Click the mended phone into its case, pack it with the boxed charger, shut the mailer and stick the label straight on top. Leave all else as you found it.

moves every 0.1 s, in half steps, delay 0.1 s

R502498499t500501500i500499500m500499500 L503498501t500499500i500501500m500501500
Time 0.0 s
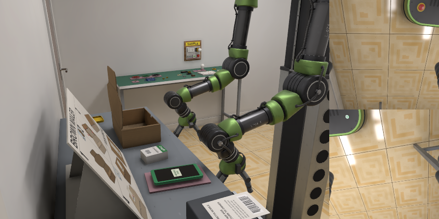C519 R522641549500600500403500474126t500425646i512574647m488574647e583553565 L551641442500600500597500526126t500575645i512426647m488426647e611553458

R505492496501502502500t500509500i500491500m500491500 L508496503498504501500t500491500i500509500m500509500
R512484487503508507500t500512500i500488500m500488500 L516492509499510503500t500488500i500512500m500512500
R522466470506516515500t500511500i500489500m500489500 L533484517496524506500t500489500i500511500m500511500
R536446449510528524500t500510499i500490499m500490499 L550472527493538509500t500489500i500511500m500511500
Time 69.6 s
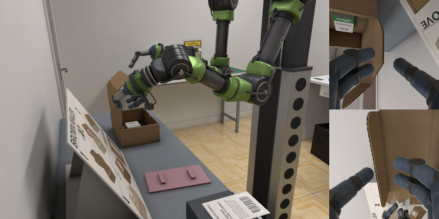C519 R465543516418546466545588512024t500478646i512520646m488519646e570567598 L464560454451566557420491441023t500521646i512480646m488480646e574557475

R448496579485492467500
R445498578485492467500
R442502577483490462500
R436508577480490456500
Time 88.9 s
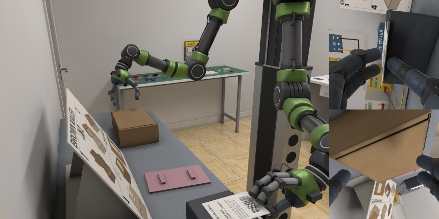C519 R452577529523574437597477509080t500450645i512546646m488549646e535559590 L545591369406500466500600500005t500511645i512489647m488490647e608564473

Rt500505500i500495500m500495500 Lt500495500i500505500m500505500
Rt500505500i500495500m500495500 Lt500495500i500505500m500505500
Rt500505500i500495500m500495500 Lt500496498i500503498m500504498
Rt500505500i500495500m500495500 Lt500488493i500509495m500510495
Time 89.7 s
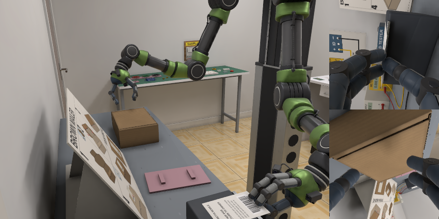C519 R452577529523574437597477509059t500461645i512535646m488538646e535559590 L545591368406500466500600500000t500506644i512494646m488494646e608564473

R493500505t500505500i500495500m500495500 L503490503
R481500507t500505500i500495500m500495500 L504480505
R458498514t500505500i500495500m500495500 L506466504498500501500
R435498522t500505500i500495500m500495500 L507456506
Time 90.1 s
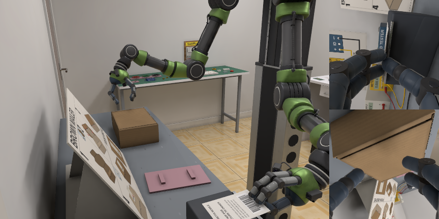C519 R449578530524574437597477509046t500467646i512529646m488532647e533558590 L545588368406500466500600500000t500506644i512494646m488494646e608564473

R430496524501500502500t500505500i500495500m500495500 L509444505
R439498520t500505500i500495500m500495500 L506432504
R462498513t500505500i500495500m500495500 L497428519
Rt500505500i500495500m500495500 L484434541500500500500
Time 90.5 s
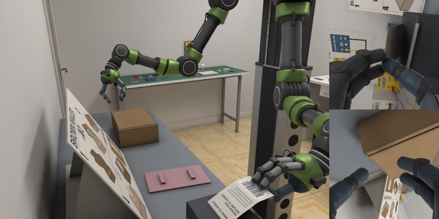C519 R439577533524574437597477509035t500472646i512524646m488527647e525554590 L546580369406500466500600500000t500506644i512494646m488494646e609564474

R495498504t500505500i500495500m500495500 L466452576
Rt500505500i500495500m500495500 L446472608501500497500
Rt500505500i500495500m500495500 L432486633
Rt500505500i500495500m500495500 L425494642500500496500
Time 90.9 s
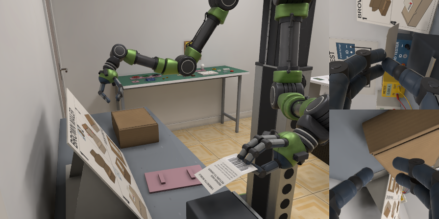C519 R438577533523574437597478509022t500479645i512518646m488520647e524552590 L538572385406502465502600501000t500506644i512494646m488494646e609567488

Rt500505500i500495500m500495500 L424496644500502496500
Rt500505500i500495500m500495500 L424498644500502496500
Rt500505500i500495500m500495500 L424498644503502497500
Rt500505500i500495500m500495500 L426498644503500497500
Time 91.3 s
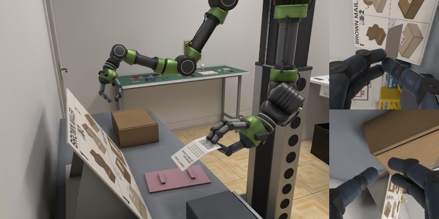C519 R437577533523574437597478509012t500485646i512513647m488515647e524552590 L526572407406505465505600501000t500506644i512494646m488494646e612567501

Rt500505500i500495500m500495500 L426498644
Rt500505500i500495500m500495500 L426498644501502497500
Rt500505500i500495500m500495500 L424498644500502496500
Rt500505500m500495500 L424498644
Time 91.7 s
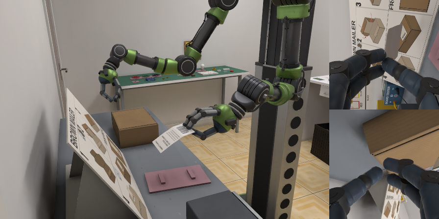C519 R437577533523574437597478509000t500491646i512506647m488509647e524552590 L511572435407508465508600503000t500506644i512494646m488494646e625566510

Rt500501500i500499500m500499500 L424498644500502496500
Rt500507497i500494498m500494498 L424498644503502497500
R503498501t500514492i500488494m500489494 L424496644503502497500
Rt500521488i500482491m500483492 L424498644503502497500
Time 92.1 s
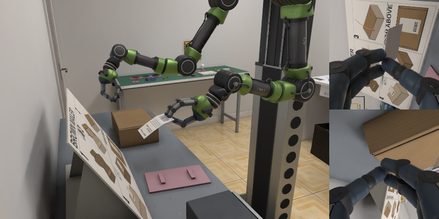C519 R437577533523574437597478509000t500495645i512504646m488505646e524552590 L499572456407510465510599503000t500506644i512494646m488494646e629565505

Rt500517491i500486493m500487494 L424498644502502495500
Rt500509496i500491496m500493497 L424498644502500495500
Rt500502499i500497499m500499499 L422498645502500495500
Rt500498501i500501500m500502501 L424498644502502495500
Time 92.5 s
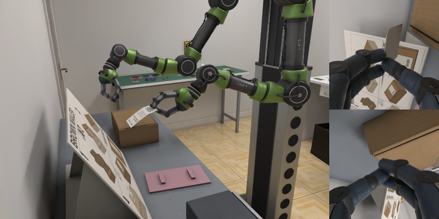C519 R437577533523574437597478509000t500497644i512502646m488503645e524552590 L484572484407514465513599504000t500506644i512494646m488494646e617567497

L429498636502502495500
Rt500499500 L437496622
L451496597
L467498567501502497500
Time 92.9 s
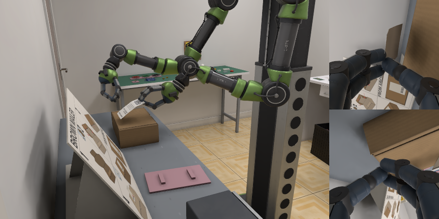C519 R437577533523574437597478509000t500495644i512504646m488505646e524553590 L472572506408516465515599505000t500506644i512494646m488494646e601567501

L483498539
L494498517t500481490m500518491
Rm500499500
hold
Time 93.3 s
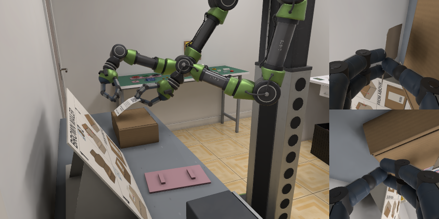C519 R437577533523574437597478509000t500495644i512504646m488505646e524553590 L470572511408517466516599505000t500506644i512494646m488494646e598566502

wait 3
Rt500501500 L501500497
L502500495
Ri500499500
hold
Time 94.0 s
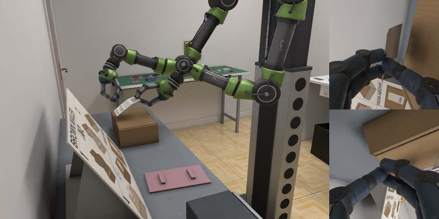C519 R437577533523574437597478509000t500495644i512504646m488504646e524553590 L469572511408517466516599505000t500506644i512494646m488494646e598566502

hold
R504498499
R505492491 L505506502
R509484479 L506516504502502499500
R519474456502502499500 L509526507
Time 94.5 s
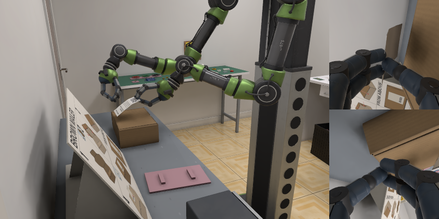C519 R438577533523574437597478509000t500495644i512504646m488504646e524553589 L470572510408517466516599505000t500506644i512494646m488494646e598566502

R529468432 L509530507502504499500
R541476404 L511528506502504495500
R548492388500502500500 L513524506504502490500
R547514391500504500500 L510516504508502482500
